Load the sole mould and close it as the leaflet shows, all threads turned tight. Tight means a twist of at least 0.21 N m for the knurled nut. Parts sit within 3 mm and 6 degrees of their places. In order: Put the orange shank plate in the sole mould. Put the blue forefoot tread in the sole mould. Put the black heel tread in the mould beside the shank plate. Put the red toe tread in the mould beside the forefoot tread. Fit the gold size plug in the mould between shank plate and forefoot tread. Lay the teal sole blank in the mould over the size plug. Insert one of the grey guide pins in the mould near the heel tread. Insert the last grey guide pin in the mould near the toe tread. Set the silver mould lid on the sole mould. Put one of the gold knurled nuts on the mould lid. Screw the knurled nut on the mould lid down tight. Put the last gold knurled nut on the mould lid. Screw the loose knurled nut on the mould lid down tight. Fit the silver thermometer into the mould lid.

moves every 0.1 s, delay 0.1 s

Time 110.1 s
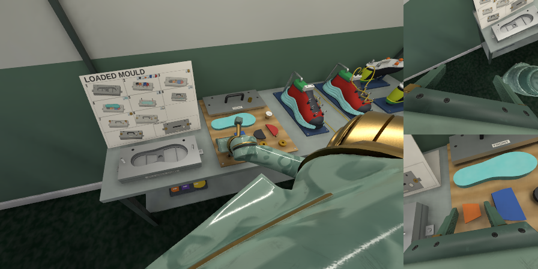C552 R525643355485571569598500521060e597596283 L388550247485583554589535470110e394517146 E463552

R500500500500500500460
R500500500500500500460
R500500500500500500490
R500500500500500500490
R500500500500500500490
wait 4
R499486500
R496471499
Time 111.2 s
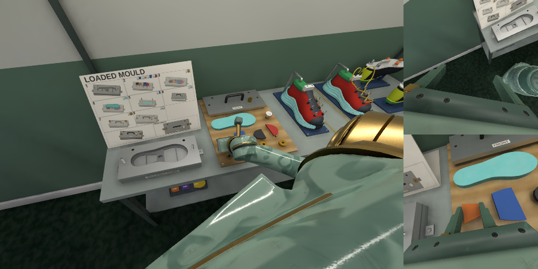C552 R524641355485571569598500521037e597596284 L388550247485583554589535470110e394517146 E463552

R484462495
R469461491e470521502
R454473486e452531499
R445488484e441532497
R442497483e438528496
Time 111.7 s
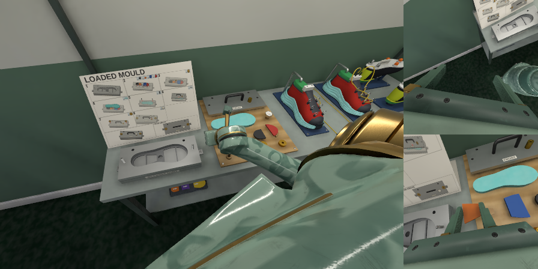C552 R507626349485571569598500521037e579607284 L388550247485583554589536470110e394517146 E463552

R441499483e439521495
R442500483500499500500e442514495
R441501482
R442501482
R441500482
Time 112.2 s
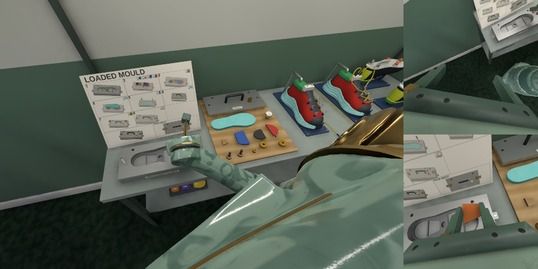C552 R475626340485571569598499522037e548614281 L388550247485583554589536470110e394517146 E463552

R441500482
R444502483
R454511486
R467520490
R483523495
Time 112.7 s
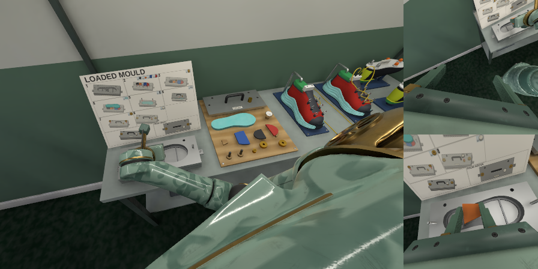C552 R451629333485571569598499522037e528611280 L388550247485583554589535470110e394517146 E463552

R495520498
R500512500
hold
hold
R501500500
hold
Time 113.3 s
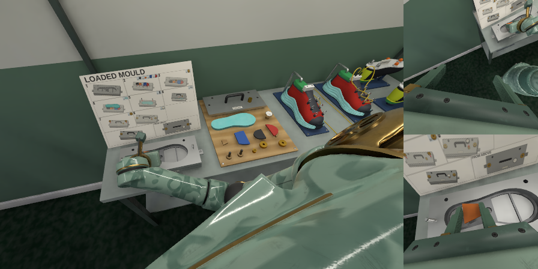C552 R447636332485571569598500522037e526611281 L388550247485583555589535470110e394517146 E463552

R502503500
R503507499
R502510499
R501510500
R501508500
R500506500
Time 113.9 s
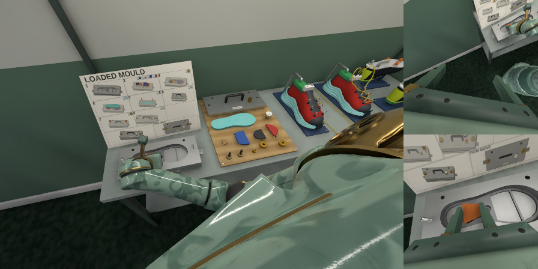C552 R448639332485571569598500522037e527611281 L388550247485583555589535470110e394517146 E463552

hold
hold
R501500500500501500510
R501500500500501500508
hold
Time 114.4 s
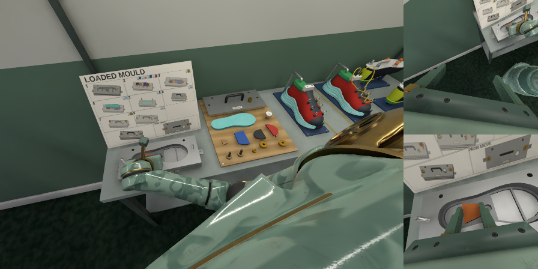C552 R448641332485571569598500521047e527611281 L388550247485583554589535470110e394517146 E463552

hold
hold
R502499501
R504498501
R506498501
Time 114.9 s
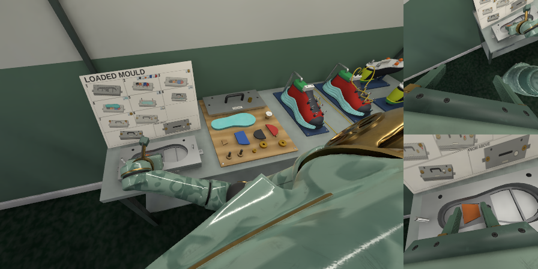C552 R449641332485571569598500521045e528611281 L388550247485583555589535470110e394517146 E463552

R506499501
hold
R501499500
R500495500
R500491500
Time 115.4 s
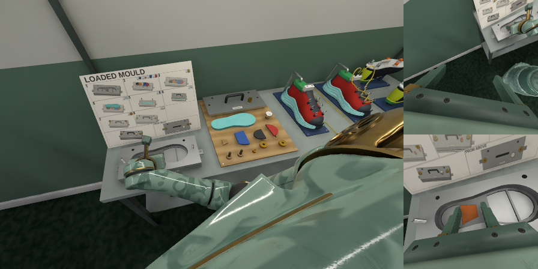C552 R450640332485571569598500521045e529612281 L388550247485583554589535470110e394517146 E463552

R499485499
R499481499
R499486500
hold
hold
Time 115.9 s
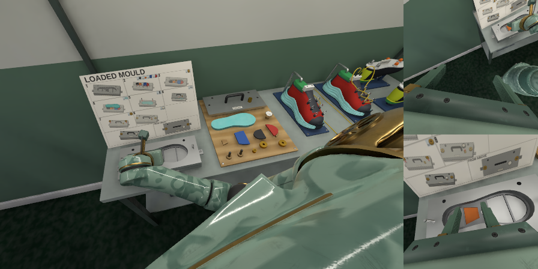C552 R450633332485571569598500521045e527611280 L388550247485583554589535470110e394517146 E463552

hold
R506487501500500500524
R516477503
R535480508
R554491513
R563497516500499500500
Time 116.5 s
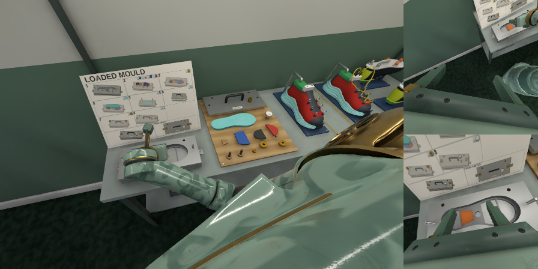C552 R460627335485571569598500521069e537614279 L388550247485583555589535470110e394517146 E463552

R566499516
R566500516
R565500516
R565500516
R565500516
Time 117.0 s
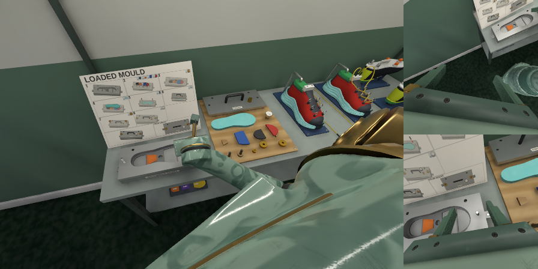C552 R491626342484571569597500523069e564612281 L388550247485583555589535470110e394517146 E463552

R565500516
R564500516500500500500
R564500516
R562500515
R554504513501499500500e544450495
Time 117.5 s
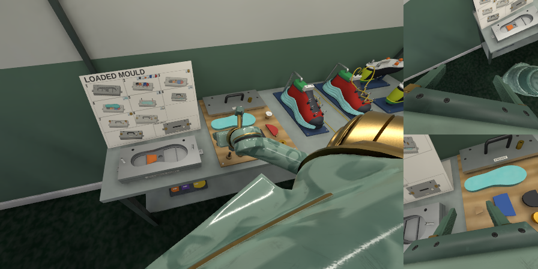C552 R525627350484571568597501523069e600593284 L388550247485582555589535470110e394517146 E463552

R543509510e528464491
R526514506500500499500e512485492
R512516503
R503512501
hold
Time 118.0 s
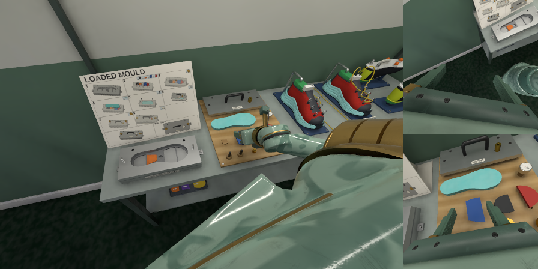C552 R544633355483571568597500524069e614578281 L388550247485583555589535470110e394517146 E463552

hold
hold
R501506503
R501513507
R500517508
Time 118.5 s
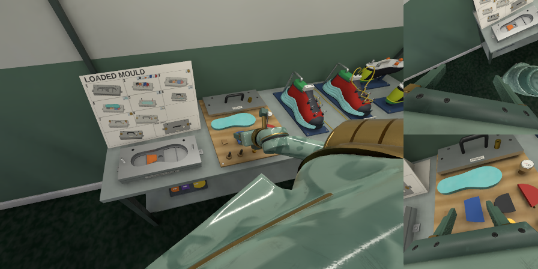C552 R544636357483571569597500524069e613579282 L388550247485583554589535470110e394517146 E463552

R500518507500501500500
R500516504
R500511501
R500505500
hold
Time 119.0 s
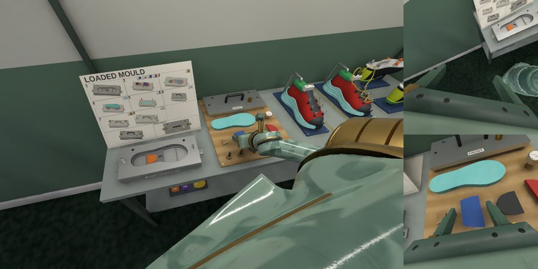C552 R544643359484571569597500523069e610583282 L388550247485583554589536470110e394517146 E463552

hold
hold
R500500500500500500460
R500500500500500500460
R500500500500500500460
R500499500500500500490
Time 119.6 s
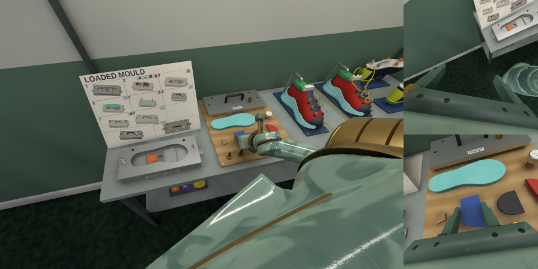C552 R544643359484571569597500523046e610583282 L388550247485583554589535470110e394517146 E463552

R500499500500500500490
R500500500500500500490
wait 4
R499486499
R496471498
R484462495e501497506
R470461492
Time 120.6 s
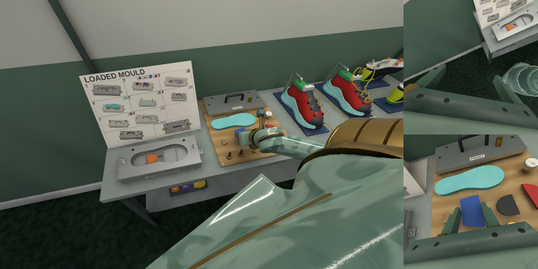C552 R541633357484571569597500523046e611580284 L388550247485583555589536470110e394517146 E463552

R456472488
R447487484e460543506
R443497483e448549500
R442499483e443545498
R442499483e440538496
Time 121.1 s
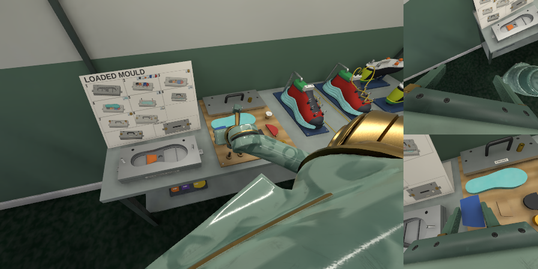C552 R517626351484571569597500522046e595597286 L388550247485583554589536470110e394517146 E463552

R442500483e439531494
R442500483e439524494
R442500482
R442500482
R444502483
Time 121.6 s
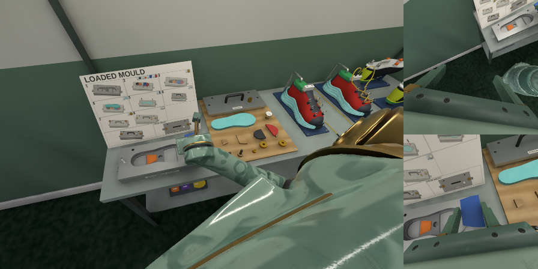C552 R486626341484571569597499522046e563612284 L388550247485583554589536470110e394517146 E463552

R454511486
R468520490
R483522495
R495519498
R501511500
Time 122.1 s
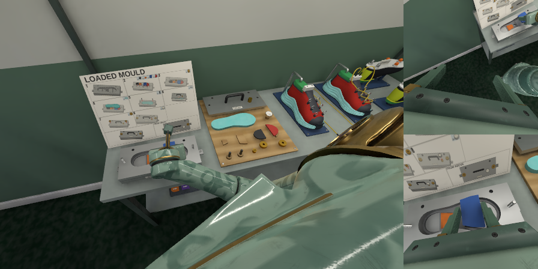C552 R468633336484571569597500523046e545614282 L388550247485583554589536470110e394517146 E463552

hold
hold
R500500499
R500501499
R500504499501500500500
R500508499
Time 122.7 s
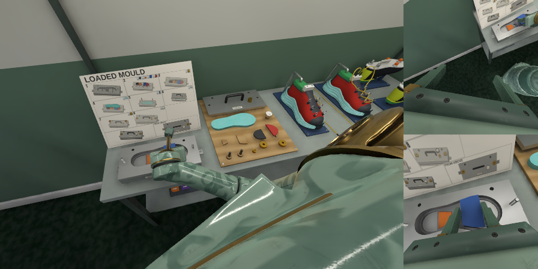C552 R468635336484571569597500523046e546614283 L388550247485583555589535470110e394517146 E463552

R500511499
R500512500
R500509500
R500506500
R501503500
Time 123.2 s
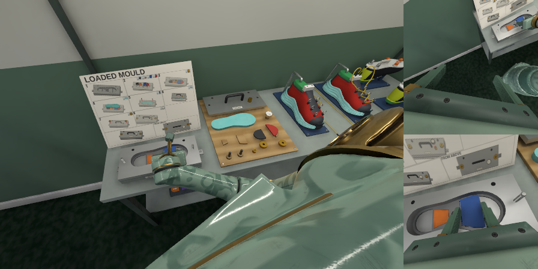C552 R468641336484570570597500523046e547614283 L388550247485583554589535470110e394517146 E463552

R501501500
hold
hold
R501501500500500500510
R501501500500500500508
hold
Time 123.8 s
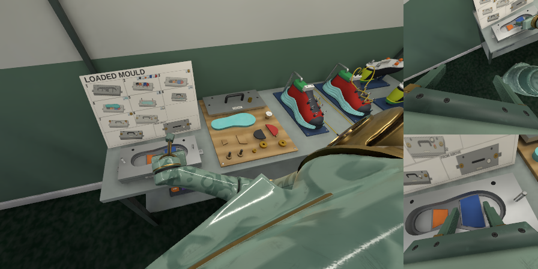C552 R468641336484570570597500523056e547614284 L388550247485583554589535470110e394517146 E463552

R500500500
R499499500
R497498499
R495498499
R494499499
R496499499
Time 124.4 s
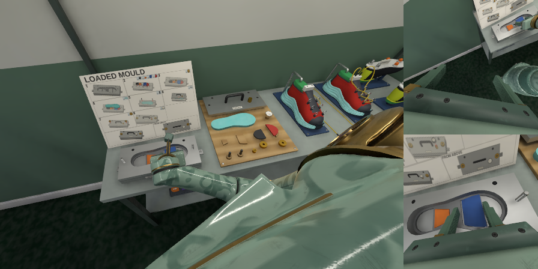C552 R466641335484570570597499523054e545613283 L388550247485583555589535470110e394517146 E463552

R498499499
R500497499
R501493500
R503488501
R507482502
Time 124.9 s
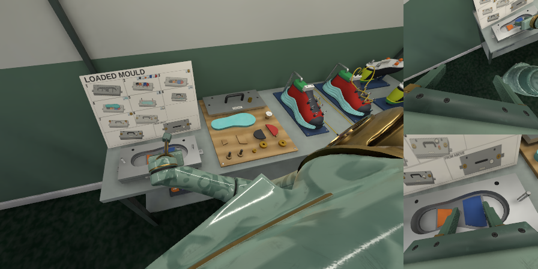C552 R466639335484570570597500523054e545614283 L388550247485583554589535470110e394517146 E463552

R507483501
R504491501
hold
R501500500
hold
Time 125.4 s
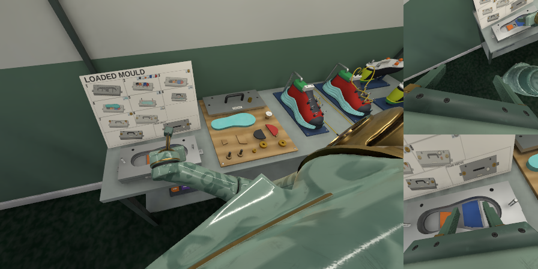C552 R468634336484570570597500523054e545614282 L388550247485583554589535470110e394517146 E463552

R503494500500500500515
R507482502
R520478505
R540485510
R554493513
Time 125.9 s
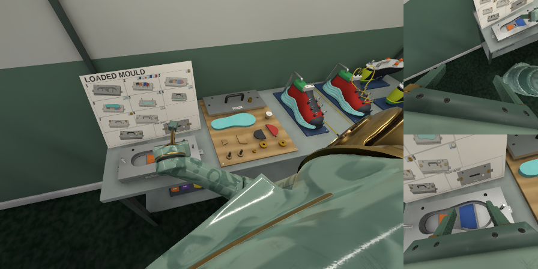C552 R477627338484570569597500523069e552614282 L388550247485583555589535470110e394517146 E463552

R558498514
R558499515
R558499515
R559500514
R559500514
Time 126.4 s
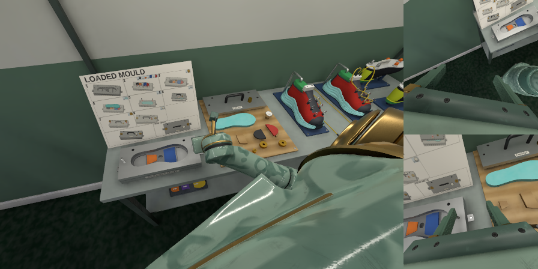C552 R505626345484570569597500523069e577608284 L388550247485583555589535470110e394517146 E463552

R559500515e560458504
R558499515e556451501
R557499514e550446499
R558499514e544444495
R558500514499500500500e535448489
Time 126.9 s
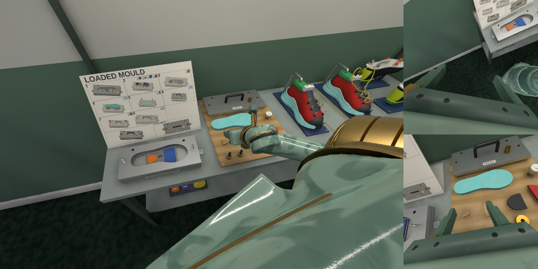C552 R539626353483570569597500523069e613577285 L388550247485582555589535470110e394517146 E463552

R558500515e527456481
R554502514e516476472
R546508511e506496470
R532513507e500506478
R516516504
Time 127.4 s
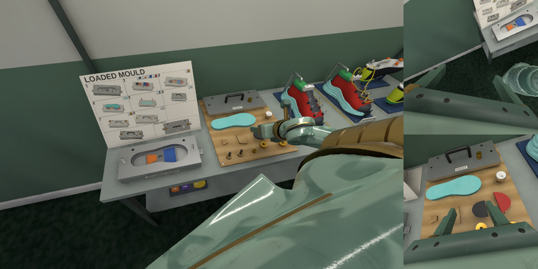C552 R563630360483571568597501523069e621566274 L388550247485582555589535470110e394517146 E463552

R505514501
R501507500
hold
hold
R499506503
R499513507
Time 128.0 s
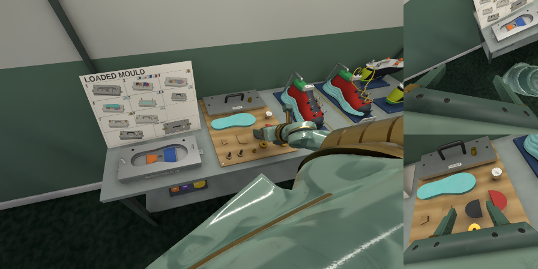C552 R565633360483571569597500523069e620568273 L388550247485583555589536470110e394517146 E463552

R498518509
R498520508
R499516505
R500511502
hold
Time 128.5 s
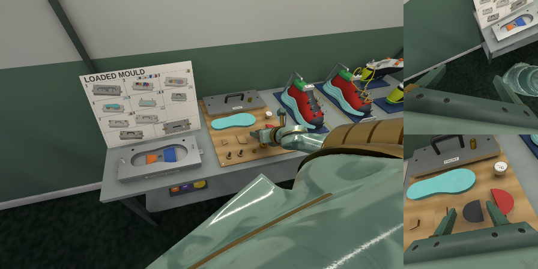C552 R564642364484571569597500523069e617573276 L388550247485583554589535470110e394517146 E463552

R500502500
hold
hold
R500499500500500499460
R500499499500500499460
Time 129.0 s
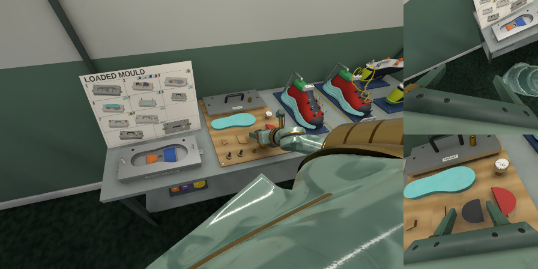C552 R564644364484571569597500523069e616574277 L388550247485583554589536470110e394517146 E463552

R500500499500500500460
R501500500500500500490
R501500500500500500490
R500500500500500500490
hold
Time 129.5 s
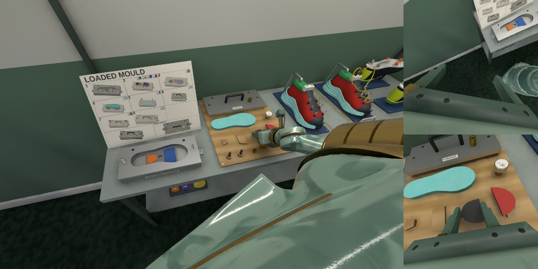C552 R564643364484571569597500523045e617574277 L388550247485583555589535470110e394517146 E463552

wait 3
R499485500
R495470499e507487500
R481460495
R465460491
R450473487
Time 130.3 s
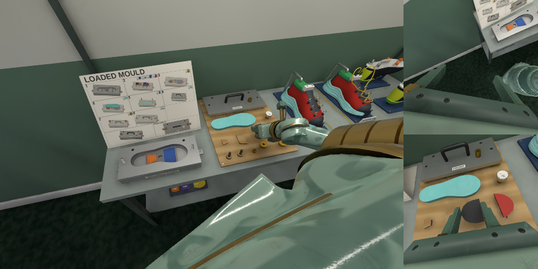C552 R559631362484571568597500523045e618571277 L388550247485583555589536470110e394517146 E463552

R441489484e477534518
R438497484e466547515
R438500483500500500500e456552511
R438500483e448552507
R437500483e441548503
